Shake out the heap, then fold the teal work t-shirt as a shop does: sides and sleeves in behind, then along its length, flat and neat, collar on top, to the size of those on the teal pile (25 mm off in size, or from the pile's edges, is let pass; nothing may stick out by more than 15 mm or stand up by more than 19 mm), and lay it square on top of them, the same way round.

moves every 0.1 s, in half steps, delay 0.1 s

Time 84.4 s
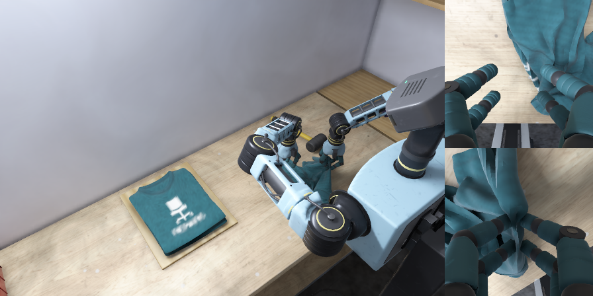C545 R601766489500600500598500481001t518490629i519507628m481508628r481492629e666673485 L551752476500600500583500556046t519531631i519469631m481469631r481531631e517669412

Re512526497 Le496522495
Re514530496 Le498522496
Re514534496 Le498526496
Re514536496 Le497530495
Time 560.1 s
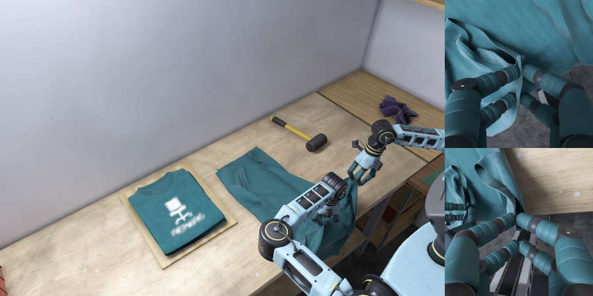C545 R615751454478597486589526538000t518491629i519505628m481505628r481495628e701708446 L582775428501600505600499494000t519510629i519494627m481491628r481507628e527713372

L458428466494476501500
L455430464494476501500
L452434463494476501500
L451438461496474500500
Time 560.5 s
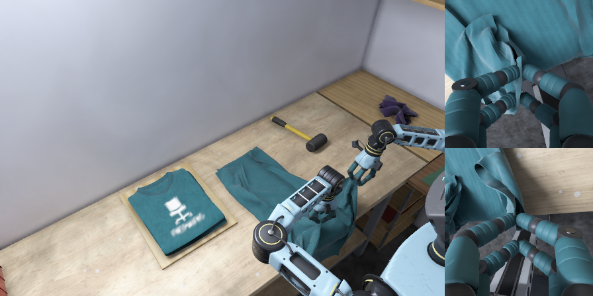C545 R615750454478597486589526538000t518491629i519505628m481505628r481495628e701708446 L575763424500600503600500507000t519510629i519494627m481491628r481507628e522708367

L449442460496468500500
L443444458497464499500
L438446456497460499500
L434448451498460501500
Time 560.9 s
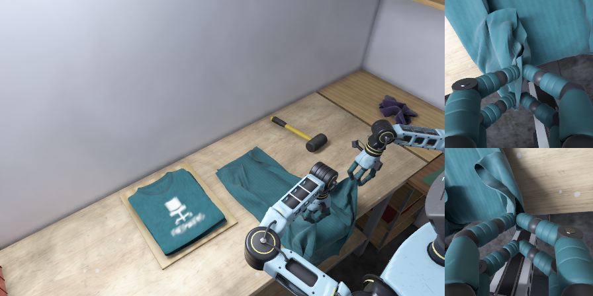C545 R615751454478597486589526538000t518491629i519505628m481505628r481495628e701708446 L567753418500600501597499524000t519510629i519494627m481491628r481507628e516704360

L430452448498458501500
L427460446498458501500
L424472445498458501500
L422482445498458501500
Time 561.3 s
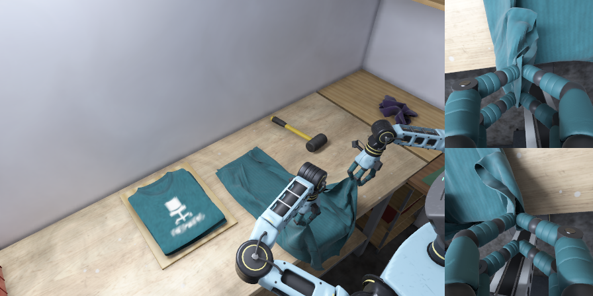C545 R615750454478597486589526538000t518491629i519505628m481505628r481495628e701708446 L555745410500600501589499546000t519510629i519494627m481491628r481507628e510701348

L421494444498458501500
L418504441498458501500e478502413
L413514439498458501500
L413520439498458501500
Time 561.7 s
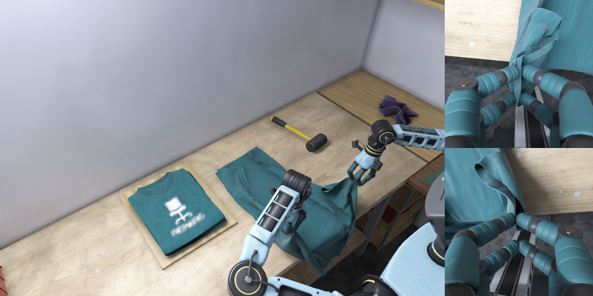C545 R615750454478597486589526538000t518491629i519505628m481505628r481495628e701708446 L542743401500600501575499566000t518510629i519494627m481491628r481507628e505702335

L414526443498460501500
L420528446498464501500
L433528454500470500500
L446526463500476500500
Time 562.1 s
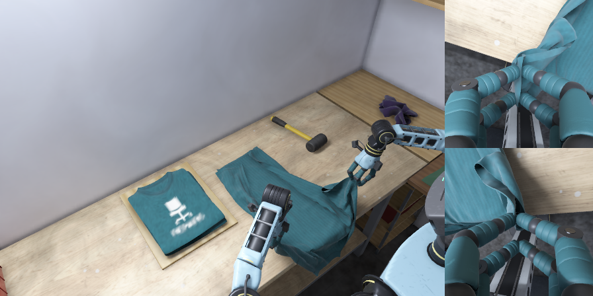C545 R615750453478597486589526538000t518491629i519505628m481505628r481495628e701708446 L527747392500600500558499581000t518510629i519495627m481492628r481507628e503704320

L463520473500484500500
L476514480499490503500
L486506489499494503500
hold
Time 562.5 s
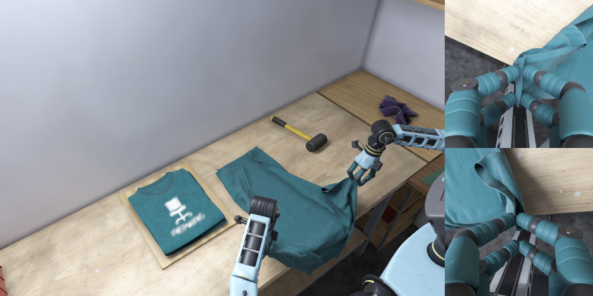C545 R615750453478597486589526538000t518491629i519505628m481505628r481495628e701708446 L520751387501600501548499587000t518510629i519495627m481492628r481507628e503707312

hold
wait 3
L504498498
hold
hold
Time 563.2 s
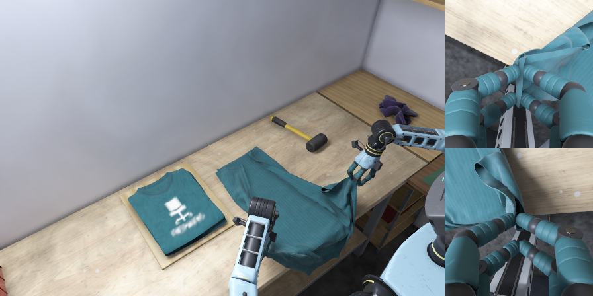C545 R615750453478597486589525538000t518491629i519505628m481505628r481495628e701708446 L519751387500600500547500588000t518510629i519495627m481492628r481507628e503707312

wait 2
R498498496500498500500
R497494495500496500500
R491490489503492501500
R486486484503488501500
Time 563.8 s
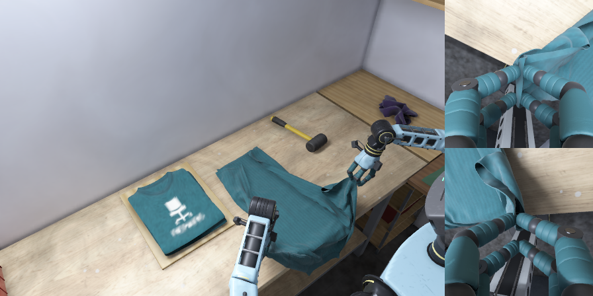C545 R615750453479597486589525539000t518491629i519505628m481505628r481495628e701708446 L519751387500600500547500588000t518510629i519495627m481492628r481507628e503707312

R478484477505482502500
R472482473505478502500
R468482468506474504500
R464484466506474504500
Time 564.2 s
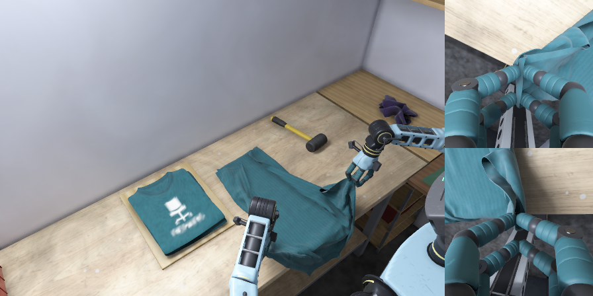C545 R612748450479597486585525547000t518491629i519505628m481505628r481495628e698707447 L519751387500600500547500588000t518510629i519495627m481492628r481507628e503707312

R463488462506472504500
R460490461506472504500
R459494459506472504500
R459498459504474505500
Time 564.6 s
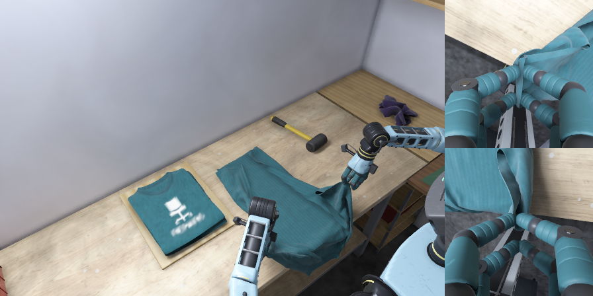C545 R605746445480597486576524561000t518491629i519505628m481505628r481495628e691706450 L519751387500600500547500588000t518510629i519495627m481492628r481507628e503707312

R458504456503474507500e460494509 L502500499
R457510454504472509500
R453514451502472510500
R452520449502472510500
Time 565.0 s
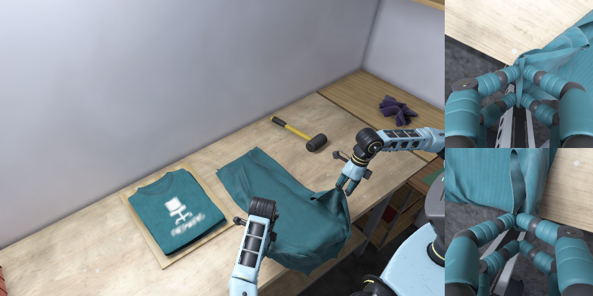C545 R598746438479597486564525572000t518491629i519505628m481505628r481495628e684705452 L519752387500600500547500588000t518510629i519495627m481492628r481507628e503707312

R452526449502474510500
R453530451502474510500
R454532453502474510500
R454532457502474510500
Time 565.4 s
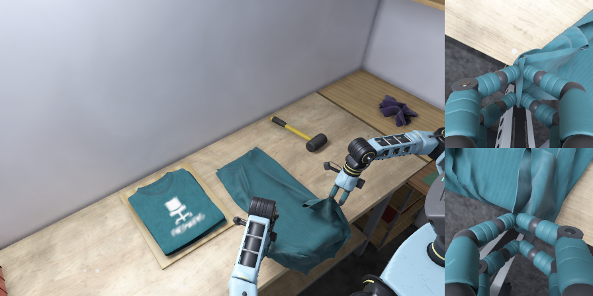C545 R589750430477596484551526582000t518491629i519505628m481505628r481495628e677707453 L519752387500600500547500588000t518510629i519495627m481492628r481507628e503707312

R457536460505474511500
R458540462505472511500
R460544466507472510500
R463548467506472508500
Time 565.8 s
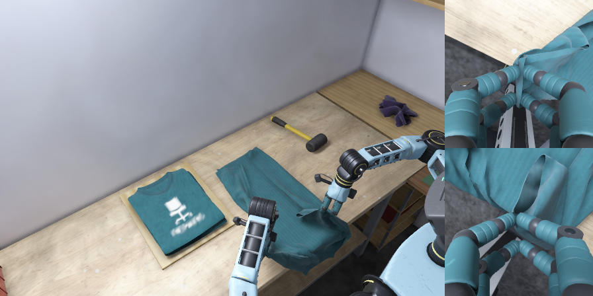C545 R581756423474595482536526589000t518491629i519505628m481505628r481495628e669710453 L519752387500600500547500588000t518510629i519495627m481492628r481507628e503707312

R463552468506474508500
R467554471504476509500
R472550478504478509500
R479542483503482507500
